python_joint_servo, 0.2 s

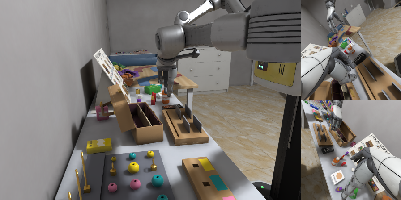R joints 31 128 -50 125 -37 29 135, 423 -392 204, 0 0 -100, 82 57 0, 104, tips 9 -10 133, 25 112 135, 7 113 135, -11 113 131. L joints 82 48 -73 120 98 -47 -13, 519 -37 131, 2 -7 -100, 12 99 -7, 16, tips 16 -34 135, 25 -67 135, 7 -67 135, -11 -44 71. Torso joints 627. Base. Camera 698 730 354, -13 -94 -31, -99 15 -3
right.servo_j([0.535, 2.236, -0.868, 2.179, -0.649, 0.513, 2.365])
right.gripper.move(0.104)
right.move_thumb(0.009, -0.010, 0.133)
right.move_index(0.025, 0.112, 0.135)
right.move_middle(0.007, 0.113, 0.135)
right.move_ring(-0.011, 0.113, 0.131)
left.servo_j([1.440, 0.846, -1.271, 2.090, 1.718, -0.819, -0.222])
left.gripper.move(0.016)
left.move_thumb(0.016, -0.034, 0.135)
left.move_index(0.025, -0.067, 0.135)
left.move_middle(0.007, -0.067, 0.135)
left.move_ring(-0.011, -0.044, 0.071)
torso.move(0.627)
base.move(0.000, 0.000, 0.000)

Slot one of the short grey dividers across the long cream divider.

left.servo_j([1.426, 0.802, -1.212, 2.038, 1.889, -0.924, -0.509])
